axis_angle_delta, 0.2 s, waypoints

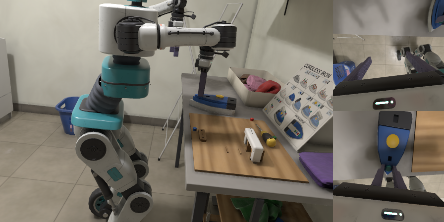R 401 70 74, 0 0 -100, -38 -93 0, 29. L 299 356 212, 0 0 -100, 0 -100 0, 128. Base. Camera 30 -1151 451, 16 92 -36, 99 -13 10

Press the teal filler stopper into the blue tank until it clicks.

right position: 0.0 0.0 0.0; rotation: 0.08 0.99 0.15 0.2; gripper: 3.1
